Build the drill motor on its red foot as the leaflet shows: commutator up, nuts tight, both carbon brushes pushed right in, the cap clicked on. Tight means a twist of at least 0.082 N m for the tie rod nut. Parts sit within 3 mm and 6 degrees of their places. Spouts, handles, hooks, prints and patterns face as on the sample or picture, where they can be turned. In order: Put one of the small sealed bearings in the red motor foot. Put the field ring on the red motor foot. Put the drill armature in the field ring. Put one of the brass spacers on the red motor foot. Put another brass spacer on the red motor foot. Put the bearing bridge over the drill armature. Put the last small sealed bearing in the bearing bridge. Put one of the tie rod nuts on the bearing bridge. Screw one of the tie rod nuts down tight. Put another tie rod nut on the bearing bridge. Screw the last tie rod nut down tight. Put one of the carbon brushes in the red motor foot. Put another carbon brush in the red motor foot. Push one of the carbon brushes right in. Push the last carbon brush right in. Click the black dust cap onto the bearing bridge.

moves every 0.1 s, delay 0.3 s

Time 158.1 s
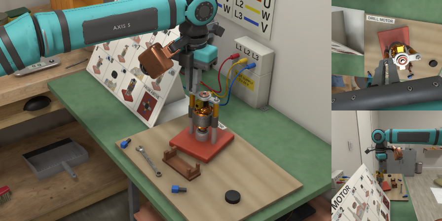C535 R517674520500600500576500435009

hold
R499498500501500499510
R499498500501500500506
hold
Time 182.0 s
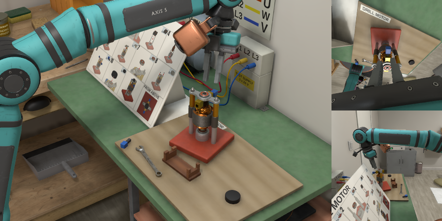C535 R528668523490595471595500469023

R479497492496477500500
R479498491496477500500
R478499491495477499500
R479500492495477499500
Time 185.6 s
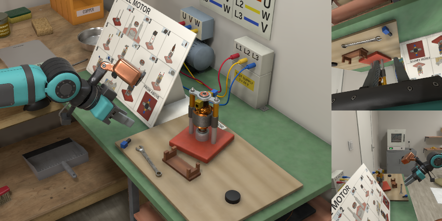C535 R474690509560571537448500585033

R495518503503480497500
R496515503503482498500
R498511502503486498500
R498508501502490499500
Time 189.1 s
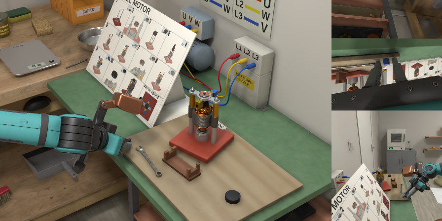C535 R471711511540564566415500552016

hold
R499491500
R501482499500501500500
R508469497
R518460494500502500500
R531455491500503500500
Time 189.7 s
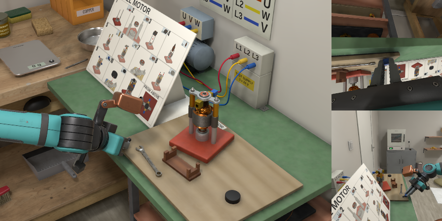C535 R471709511540564566415500552012

R541455488500503500500
R548457486500504499500
R552460485
R553462484500504499500
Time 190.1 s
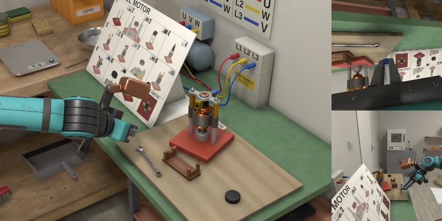C535 R478697509542564564416500554012

R552465485500503500500
R547469486500503500500
R541475487500503500500
R533482489
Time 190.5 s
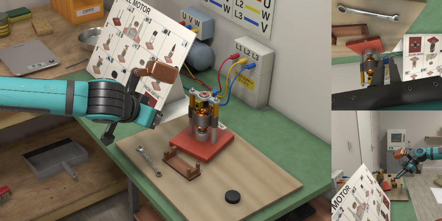C535 R495684504544564563418501557012

R525489492501502499500
R516499497
R510506501500501499500
R507508507
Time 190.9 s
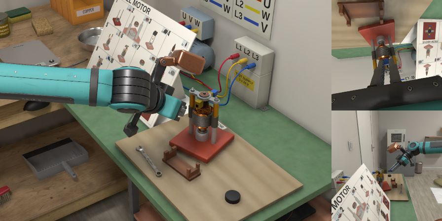C535 R509676500546564561420500560012

R507505510
R505501508
hold
R500499501
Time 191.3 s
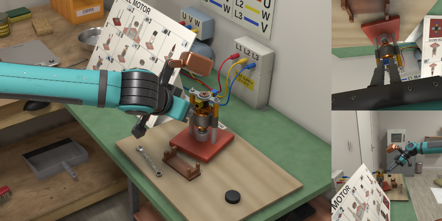C535 R513677501547564561420501561012

hold
hold
hold
hold
hold
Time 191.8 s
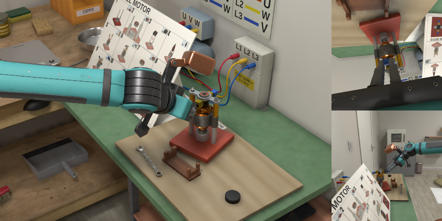C535 R514678502547564561420501561012

hold
hold
R499498500
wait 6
R500499502
R502499504
R503499505
R503499504
hold
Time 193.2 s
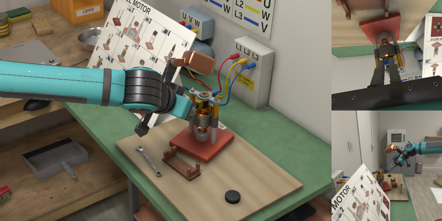C535 R514678503547564561420501561012

hold
hold
hold
R501499502
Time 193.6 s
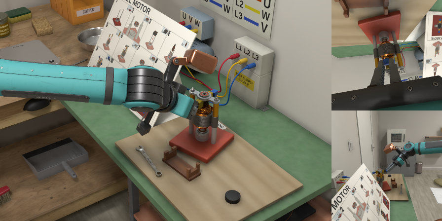C535 R515678504547564561420501561012

R502499504
R503499505
R503499506
R502499505501500500500
hold
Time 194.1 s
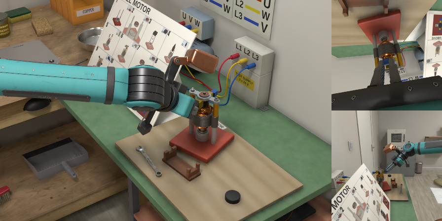C535 R516678504547564561420501561012

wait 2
R500499501
R499499500500500500510
R499499500500500500507
hold
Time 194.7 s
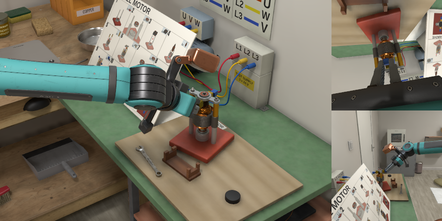C535 R516678505547564561421500561012

hold
hold
hold
R499493500501502500500
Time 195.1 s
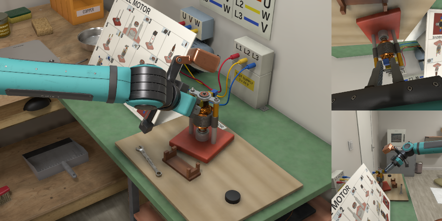C535 R517678506547564561420500561019

R499488500501504500500
R500485499501509499500
R501486499500514499500
R502487499500519499500
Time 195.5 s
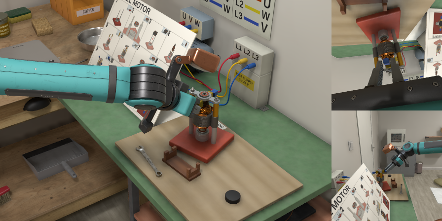C535 R517677505547564561421500561019

R503487499500522499500
R504488500500523499500
R504488501500523499500
R504489503500523499500
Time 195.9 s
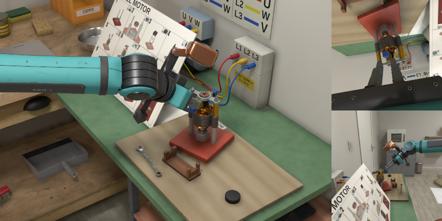C535 R517673505557564552432500573019

R504490504501523498540
R504492505501523498540
R505493505501523498540
R505494506500523499540
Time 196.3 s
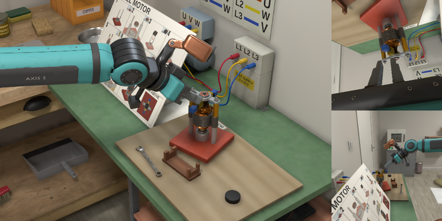C535 R519669506569563535454500589019

R505495506500523499538
R504496506500523499500
R504496505500524498500
R504498505500524498500
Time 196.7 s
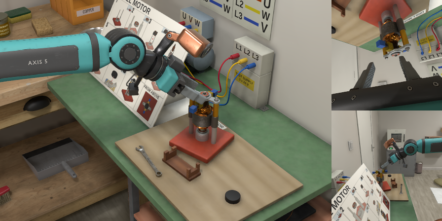C535 R521668508577562517479500598070

R504499506500524498500
R503499506500523498500
R502501506501523498500
R501503504502523497500
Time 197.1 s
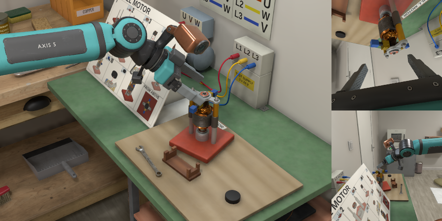C535 R522667510579561495506500600097

R501505503503524497500
R500507501503523497500
R499509500504522497500
R498509499504520497500
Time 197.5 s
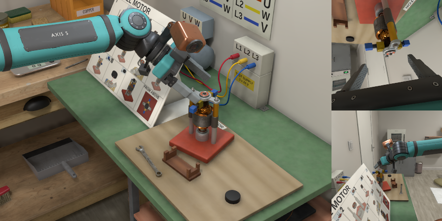C535 R523668512577559475532498595097

R498508498504517498500
R498510498502512499500
R499513498
R499510499
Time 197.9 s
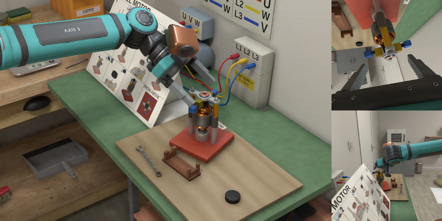C535 R523671512571558459554492584097

R499505499
hold
hold
hold
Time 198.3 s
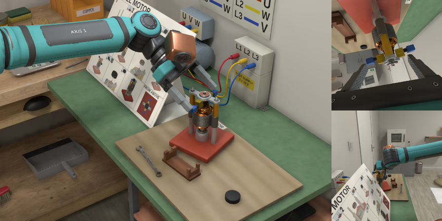C535 R523675512568558455561491579097

R500499500501500500490
R500499501501500500485
R501499502
R500499501500500500460
R501499501500500500460
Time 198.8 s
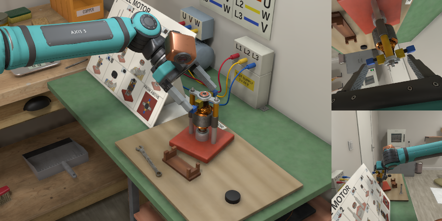C535 R523675512567558455561491579088

R499500499500500500460
R499499499500500500460
R499499499500500500460
hold
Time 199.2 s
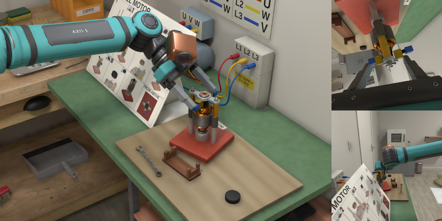C535 R524675512567558455561491579077

hold
hold
R499499499500500500511
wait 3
R499497500499500500500
R499493500496500503500
R500488500493500506500
R500489500493500506500
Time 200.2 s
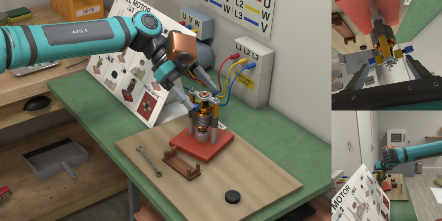C535 R524675512567558455561491579088

hold
hold
hold
hold
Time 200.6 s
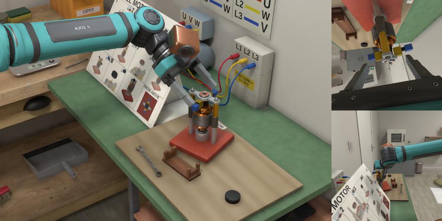C535 R524672513565559451561498579088

hold
R505499507498500501508
R511499514496500503500
R511500514495500504500
R507500508496500503500
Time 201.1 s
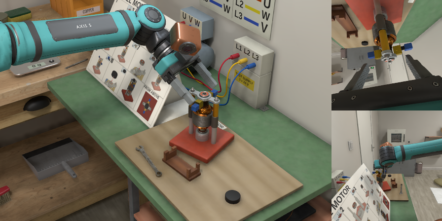C535 R524672513564559450561500579088

R501501501497500503500
R499503499497500502500
R500507500
R500508500
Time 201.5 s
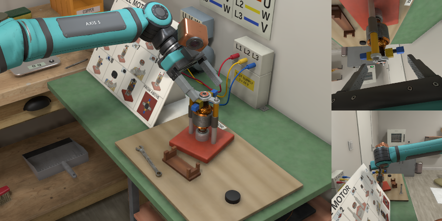C535 R527672517562559448561506579096

hold
R499502499
hold
hold
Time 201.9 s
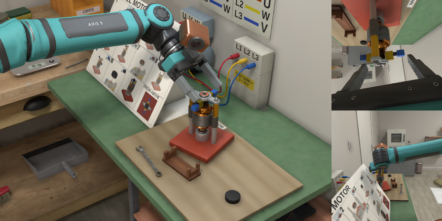C535 R527674517561558446561509579096

hold
R499499498500500500490
R498498497500500500486
R498498497
